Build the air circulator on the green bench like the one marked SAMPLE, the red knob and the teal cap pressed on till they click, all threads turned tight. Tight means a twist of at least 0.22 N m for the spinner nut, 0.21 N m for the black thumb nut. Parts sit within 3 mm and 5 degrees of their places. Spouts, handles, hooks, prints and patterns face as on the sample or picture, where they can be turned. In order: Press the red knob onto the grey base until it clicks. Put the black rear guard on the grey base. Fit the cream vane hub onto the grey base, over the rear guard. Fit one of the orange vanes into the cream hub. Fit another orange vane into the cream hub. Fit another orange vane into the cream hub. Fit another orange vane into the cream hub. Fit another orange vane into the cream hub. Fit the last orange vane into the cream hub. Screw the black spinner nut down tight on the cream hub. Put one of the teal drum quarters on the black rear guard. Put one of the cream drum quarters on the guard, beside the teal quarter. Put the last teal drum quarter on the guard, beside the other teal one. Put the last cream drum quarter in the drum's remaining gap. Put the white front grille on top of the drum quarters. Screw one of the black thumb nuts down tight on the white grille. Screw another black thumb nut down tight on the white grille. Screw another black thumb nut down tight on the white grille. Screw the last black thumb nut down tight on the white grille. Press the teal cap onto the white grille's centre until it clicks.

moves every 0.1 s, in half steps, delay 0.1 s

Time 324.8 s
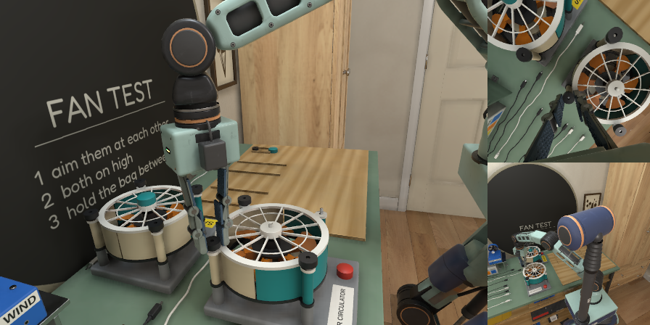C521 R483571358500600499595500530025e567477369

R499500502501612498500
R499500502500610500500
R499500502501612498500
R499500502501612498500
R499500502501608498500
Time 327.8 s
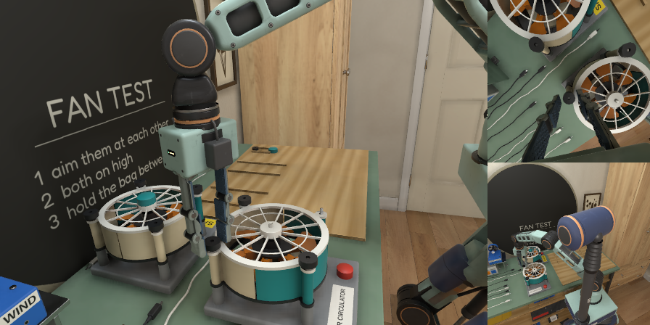C521 R483572358500600500555500583039e565477374

R500500500500390500500
R500500500500390500500e495498516
R500500500500388500500
R500500500500390500500
R499500502500392500500
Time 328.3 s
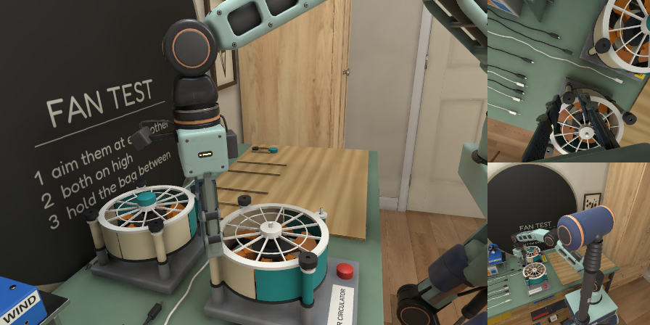C521 R483572358500600500446500584039e564476379

R500500500500392500500
R501500498500388500500
R500500500498388499500
R499500502498390499500
R500500500500396500500
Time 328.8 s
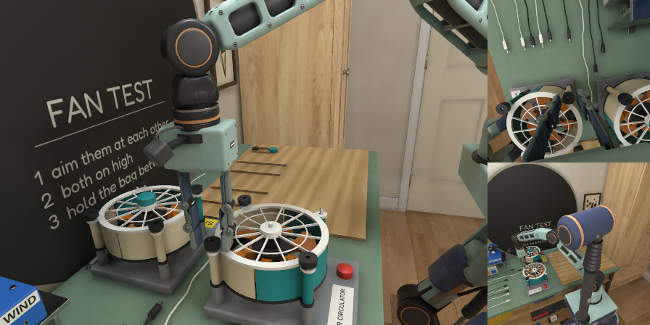C521 R483572358500600500400500505039e562477386

R501500498500418500500
R500500500500446500461
R499500502500472500500
hold
hold
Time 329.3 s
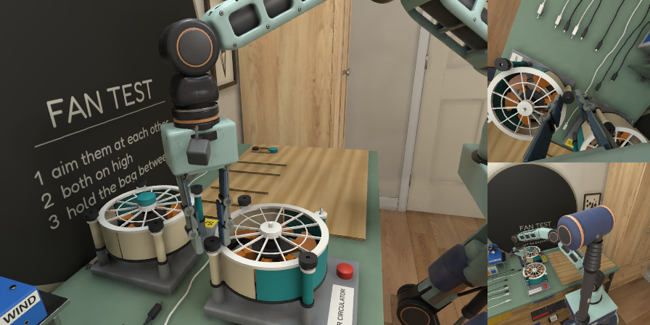C521 R483572358500600500408501460027e561477389

hold
hold
hold
hold
R500500500500518500500
R500500500500540500500
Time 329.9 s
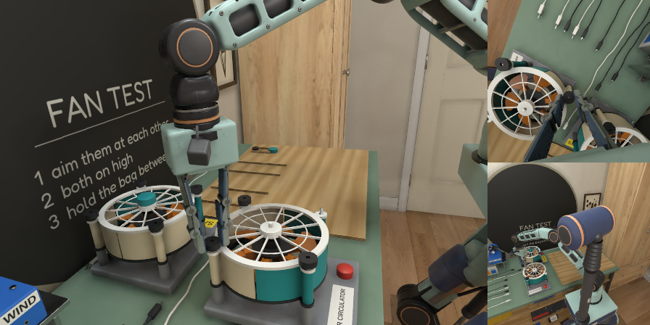C521 R483572358500600500406501465026e561477388

R500500500500570500500
R498500499500594500500
R498500499500606500500
R498500499502610501500
R498500499502610501500
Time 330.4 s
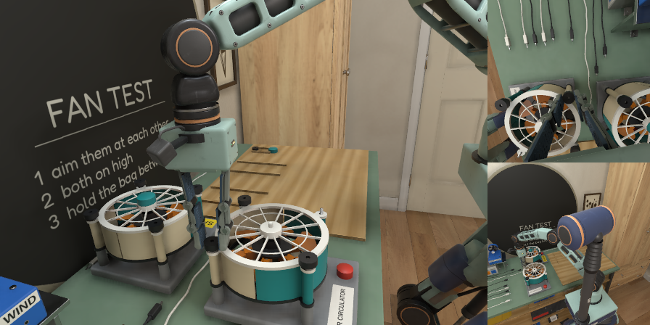C521 R483572358500600500413500549026e563476383

R498500499500612500500
R498500499500610500500
R498500499500610500500
R498500499500610500500
R497500501500610500500
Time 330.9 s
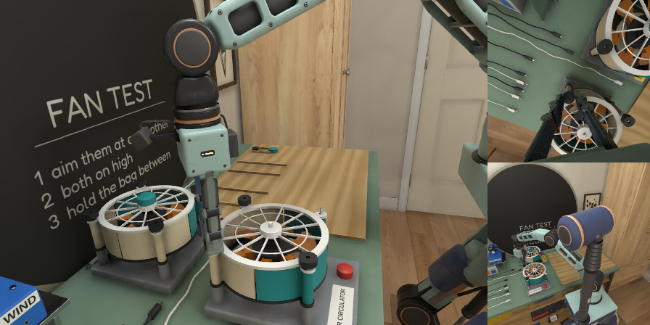C521 R483572358500600500500500600026e564476377

R497500501500612500500e507504469
R497500501500612500500
R497500501502610501500
R497500501502612501500
R497500501502612501500
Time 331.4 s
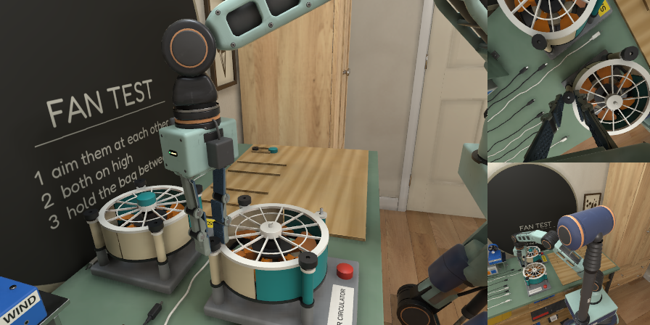C521 R483572358500600499582500558026e566477370

R499500502503610499500
R499500502501610498500
R499500502501610498500
R499500502501610498500
R499500502501614498500
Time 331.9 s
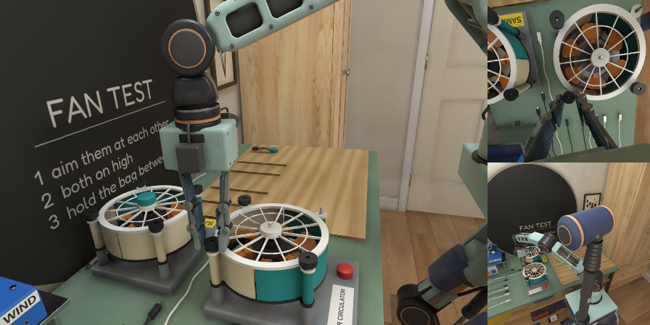C521 R483572358500600499590500457026e567479364

R499500502502610501500
R500500500502604501500
R500500500500584500500
R500500500500558500500
R500500500502532501500
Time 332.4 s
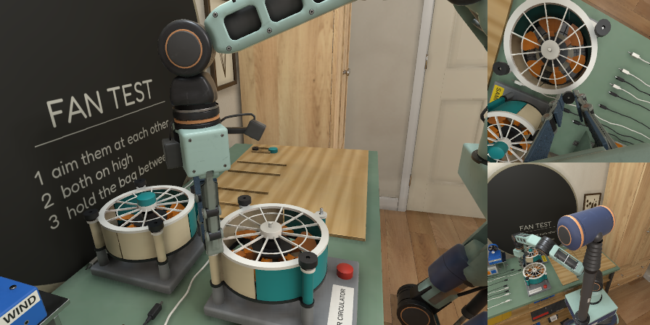C521 R483571358500600499520499402025e568481360

hold
hold
R502500501501504498513
hold
hold
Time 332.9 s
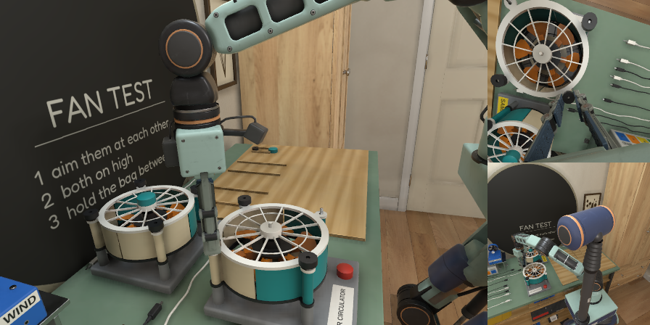C521 R483571358500600500516500401030e568482359

hold
R498498499
R498486499
R501472503
R500464512499496502500
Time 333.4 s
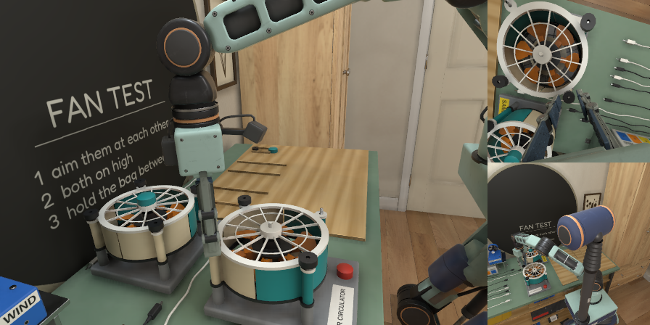C521 R483568358500600500515500401039e569481360

R500466528500488500503
R502476559500476500500
R501486587502464501500e502476532
R502494602502458501500
R500502608503454502500
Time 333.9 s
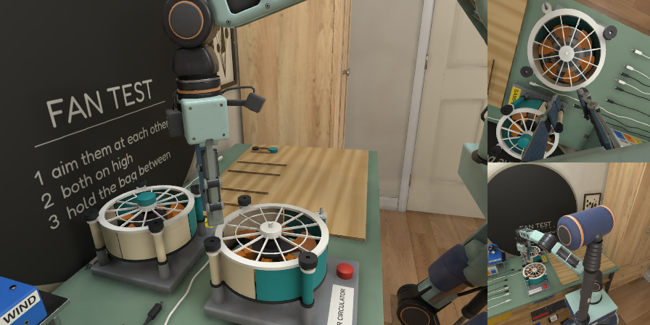C521 R483563373499600501536501407042e569475367

R502506609503454502500
R503508607503456499500
R502510609503456499500
R500512608503456502500
R503512607503454502500
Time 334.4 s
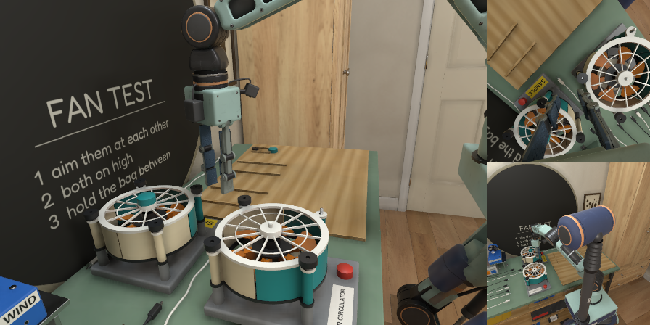C521 R484565403498600502571503430042e567471382

R503514607504454500500
R500516608504454500500
R502516606504456500500
R503516607504456500500
R502518606504456500500
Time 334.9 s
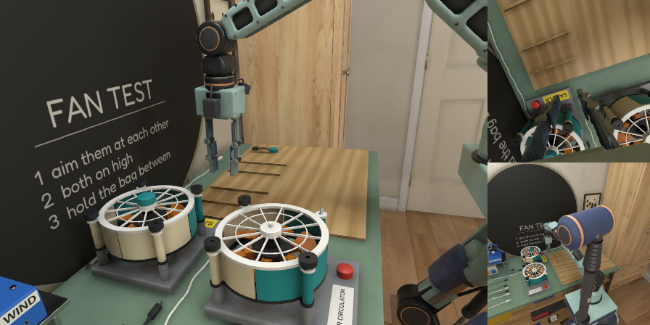C521 R485569433495600504594506467042e564472398

R502520606504456500500
R502522606504454500500
R502522606504456500500
R503522604504458500500
R503524604504456500500
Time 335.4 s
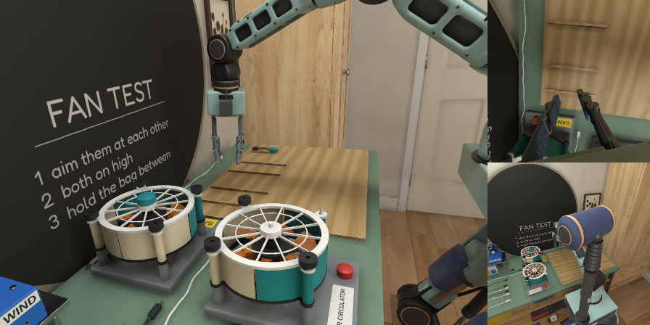C521 R486575462494600506599506509042e561479416

R502526606507456500500
R502526606507456500500
R504528603504456500500
R504530603504458500500
R501534603507458500500
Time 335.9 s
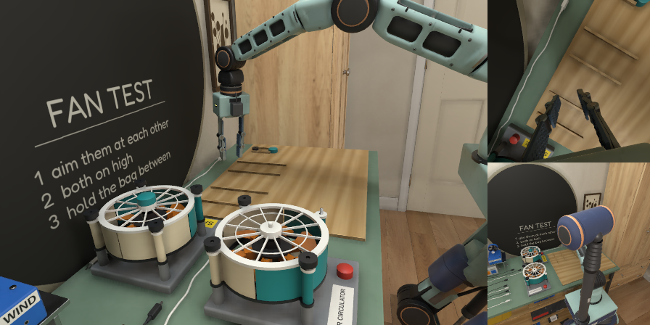C521 R487583494492599508585503552042e560493437

R502540594507460500500
R502542585505466499500
R501534557504478500500
R500528528502488501500
R497512510
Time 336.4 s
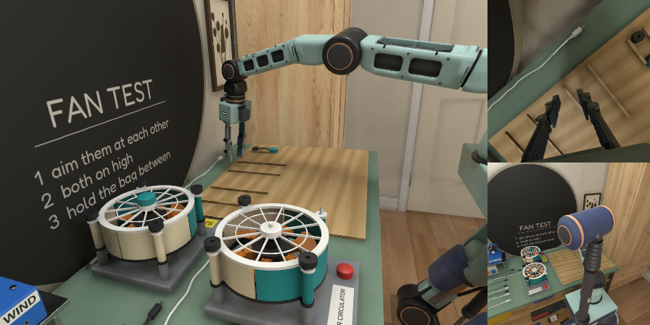C521 R488592512491599509569500573042e561514450

R498504503502500501500
hold
R500498500
hold
hold
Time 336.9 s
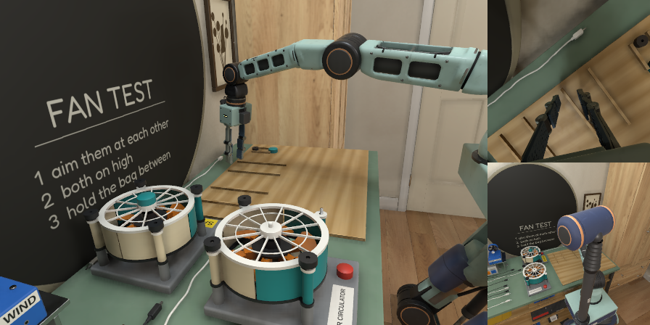C521 R488593513490599510568500573042e561514450

hold
R499500502
hold
hold
hold
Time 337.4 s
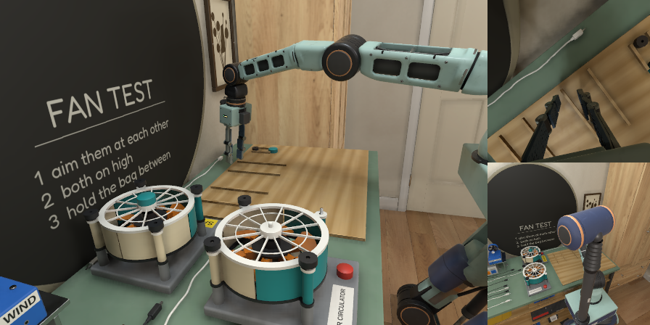C521 R487593513490599510568499573042e561515451

hold
B500497500
B500493500
B500487500
B500482500
B499478500
B499475500
